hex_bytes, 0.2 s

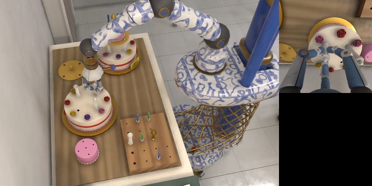R -204 1065 857, -1 100 0, -30 0 -95, 10, tips 0 -12 146, 11 6 146, -12 7 146. Base. Camera 1217, 0 79 61, 100 0 0

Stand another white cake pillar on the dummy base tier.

8038007B8800800800FFF8007748478B786786B74A87186C800800800
